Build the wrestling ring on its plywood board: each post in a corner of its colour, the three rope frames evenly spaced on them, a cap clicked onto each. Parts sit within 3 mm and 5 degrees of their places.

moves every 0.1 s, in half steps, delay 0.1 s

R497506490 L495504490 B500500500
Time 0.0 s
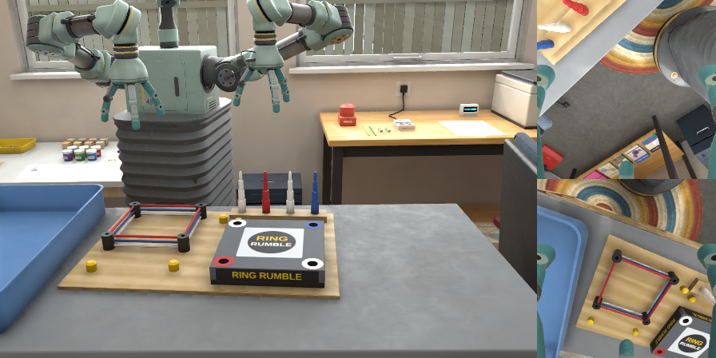C520 R411565549500600500598500478142t500418647i571541647m429541647e348517578 L496560567500600500402500521142t500582647i571459647m429459647e545515611

R499496497500500500500 L497496497500500500500
R497480501e502472505 L496482501e508490513
R497464497e502454505 L495464496e508472513
R497454490e502440505 L495452490e508458513
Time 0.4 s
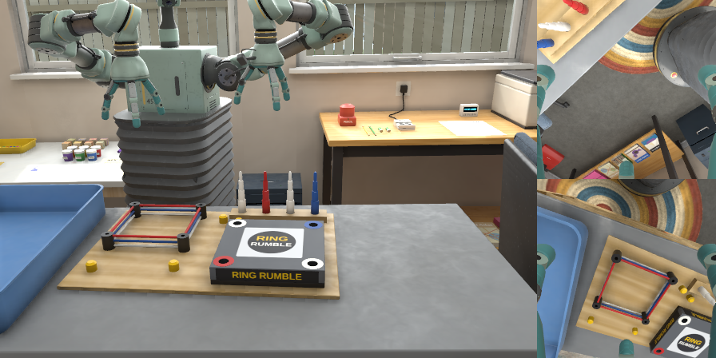C520 R411562550500600499598500478142t500418647i571541647m429541647e349516579 L496558568499600500402500521142t500582647i571459647m429459647e545514612

R498452493e502436505 L496450494e509458516
R499456497e501442504 L496454499e511462517
R497470501e499454502 L496468501e512474515
R497486501 L496486501
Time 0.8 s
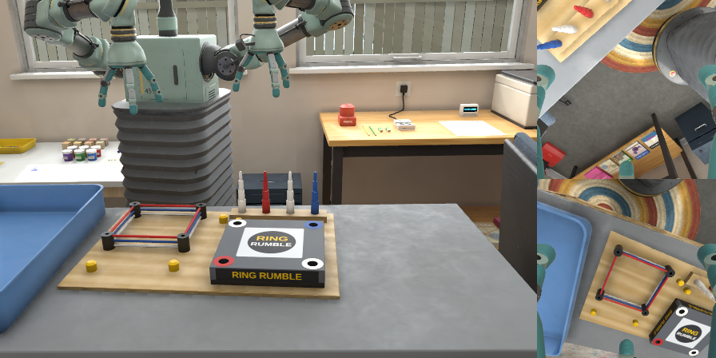C520 R411554548500600500598500478142t500418647i571541647m429541647e349507579 L496549567500600500402500521142t500582647i571459647m429459647e544505611

hold
hold
hold
hold
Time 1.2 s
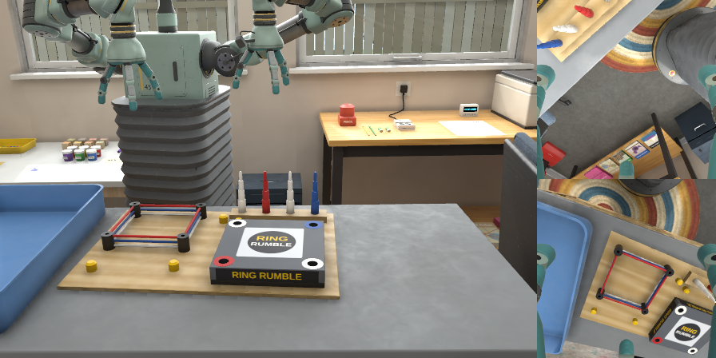C520 R411553548500600500598500478142t500418647i571541647m429541647e348505578 L496548567500600500402500521142t500582647i571459647m429459647e545503611

hold
B501503503
B504510509
B507518517
B509526525
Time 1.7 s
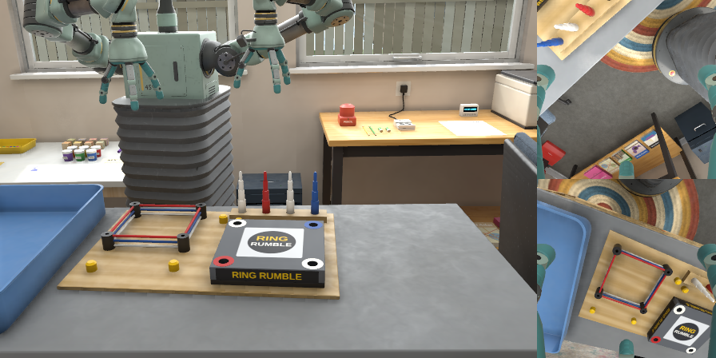C520 R413552548500600500598500479142t500418647i571541647m429541647e351505577 L497548567500600500402500520142t500582647i571459647m429459647e547503612

B512533530
B513540535
B513546541
B513550549
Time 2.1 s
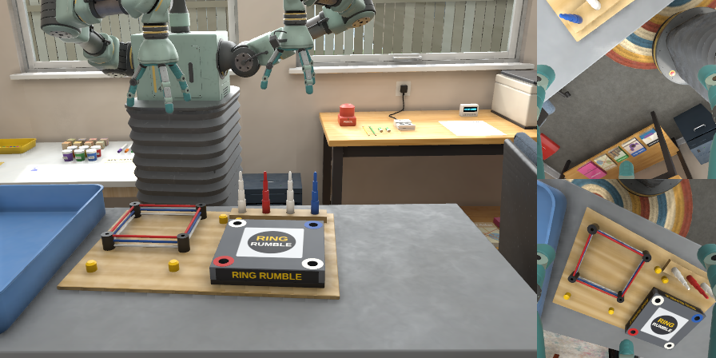C520 R436553539500600500599500488142t500418647i571541647m429541647e369505564 L518549566500600500401500512142t500582647i571459647m429459647e563503617

B513554554
B514558557
B515561558
B516562559
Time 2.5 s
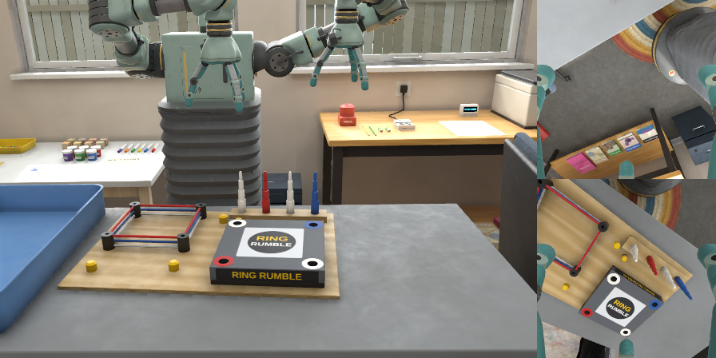C520 R475552534500600500600500503142t500418647i571541647m429541647e404505547 L552548573499600500400499497142t500582647i571459647m429459647e588501627

B517563560
B518563560
B518561558
B517558556
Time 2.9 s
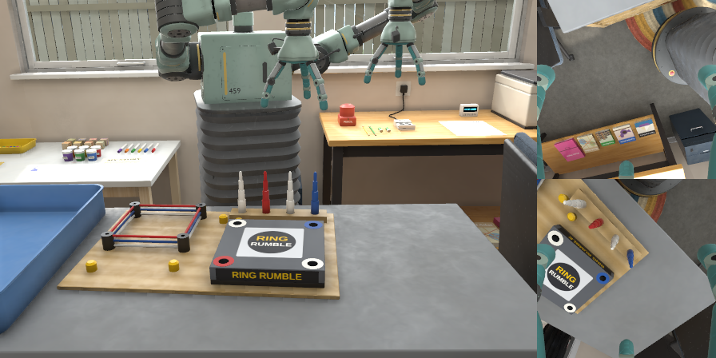C520 R527553534500600500597500523142t500418647i571541647m429541647e459505533 L595548588499600500403499477142t500582647i571459647m429459647e622501651

L492500493 B517555552
B516550548
B514545543
B512539538
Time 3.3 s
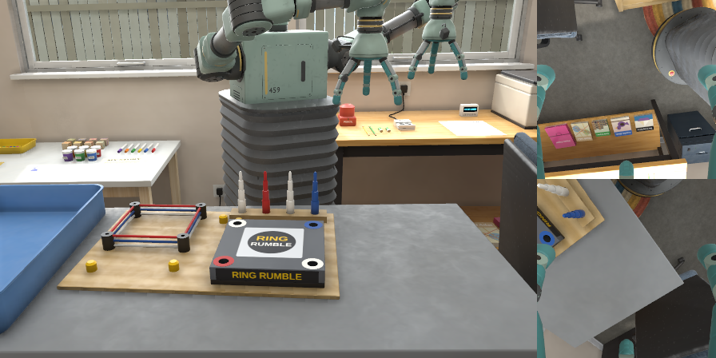C520 R561553541500600500593500536142t500418647i571541647m429541647e489505530 L622548603499600500407499464142t500582647i571459647m429459647e637500666

B511532530
B509526524
B507518518
B503510511
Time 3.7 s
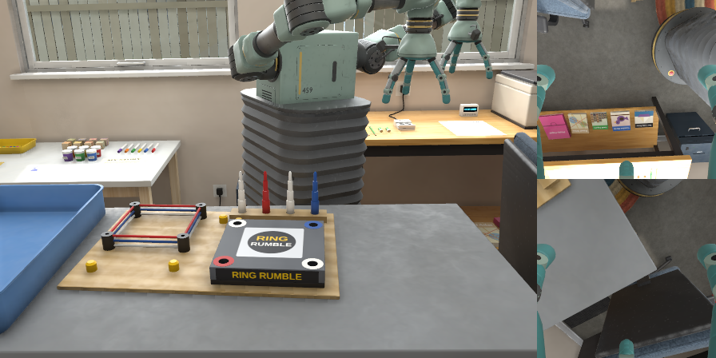C520 R588554547499600500590501545142t500418647i571541647m429541647e511504529 L642550615498600500411498455142t500582647i571459647m429459647e648499680

L485494495
L495498490
hold
hold
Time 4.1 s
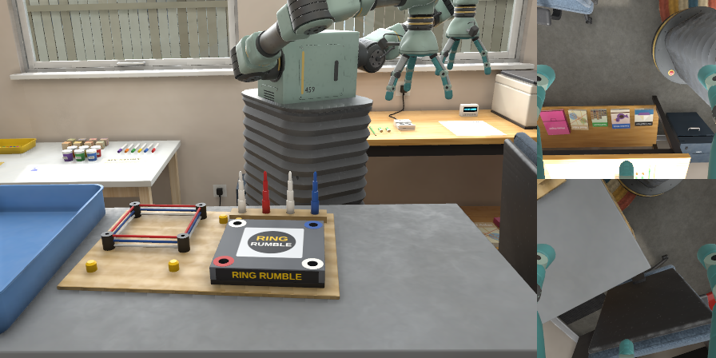C520 R589552549501600500589500546142t500418647i571541647m429541647e515504529 L642548618500600500411500454142t500582647i571459647m429459647e650499683

hold
hold
hold
hold
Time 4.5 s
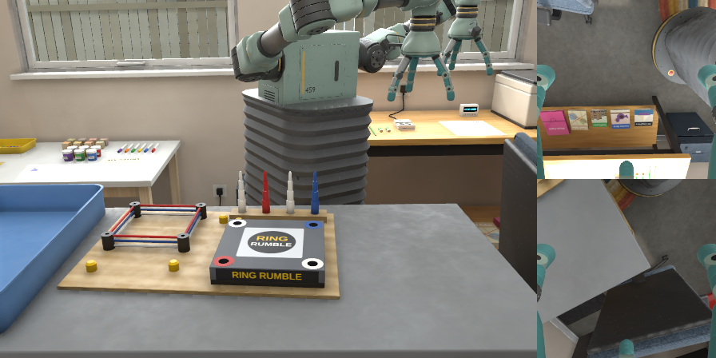C520 R590553549500600500589500546142t500418647i571541647m429541647e516504529 L643549618499600500411499454142t500582647i571459647m429459647e650499683

hold
hold
hold
hold
